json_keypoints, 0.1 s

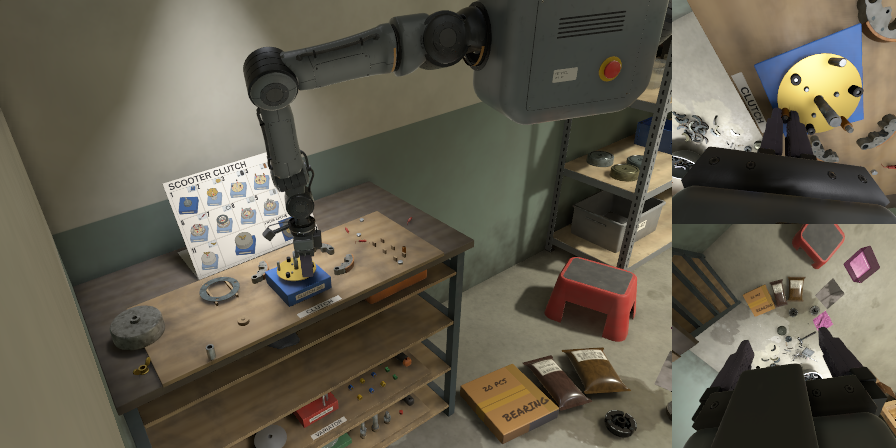R 453 -486 361, 0 0 -100, 0 -100 0, 94. L 166 545 92, 0 0 -100, 99 -16 0, 11. Base. Camera -985 657 899, 85 -15 -50, -21 -98 -7
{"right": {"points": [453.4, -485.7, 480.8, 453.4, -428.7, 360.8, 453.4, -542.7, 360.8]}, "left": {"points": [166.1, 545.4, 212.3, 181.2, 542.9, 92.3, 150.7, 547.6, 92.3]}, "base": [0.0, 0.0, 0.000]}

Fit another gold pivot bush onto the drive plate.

{"right": {"points": [453.5, -485.6, 480.8, 453.5, -428.6, 360.8, 453.5, -542.6, 360.8]}, "left": {"points": [166.0, 545.6, 211.4, 188.8, 541.9, 91.4, 143.4, 549.0, 91.4]}}
